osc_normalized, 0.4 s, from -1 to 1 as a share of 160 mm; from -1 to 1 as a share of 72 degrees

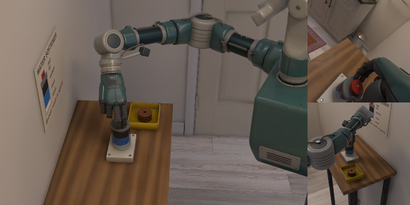R 520 99 123, 0 0 -100, -58 81 0, 37, tips 15 21 124, 24 73 126, 7 73 125, -10 40 66, -21 39 59. Base. Camera -75 1007 985, 38 -71 -60, -88 -47 0

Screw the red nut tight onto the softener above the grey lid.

[0.001, 0.005, 0.004, 0.003, 0.007, 0.535, 0.23, 0.000, 0.000, 0.000, 0.000, 0.000, 0.000, 0.000, 0.000, 0.000, 0.000, 0.000, 0.000, 0.000, 0.000, 0.000, 0.000, 0.000, 0.000]
